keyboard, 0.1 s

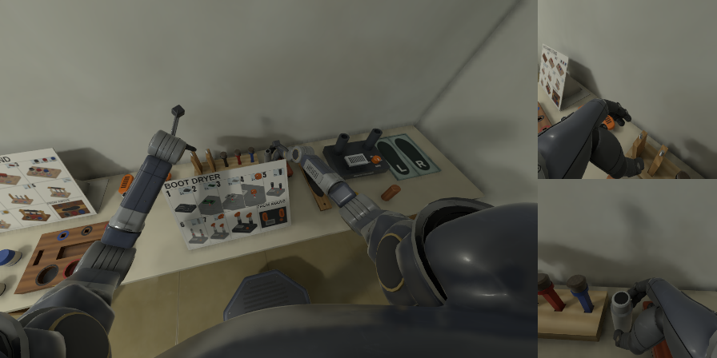R 3 681 580, -58 82 1, 3 0 100, 46, tips 15 18 124, 24 79 125, 6 79 125, -10 40 66, -22 39 59. L -314 484 469, 18 82 54, 95 0 -31, 63, tips 15 -8 124, 24 -85 126, 6 -86 125, -10 -40 66, -21 -39 60. Base. Camera 743, 0 83 56, 100 0 0

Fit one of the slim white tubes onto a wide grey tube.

R> a1 f1 z4
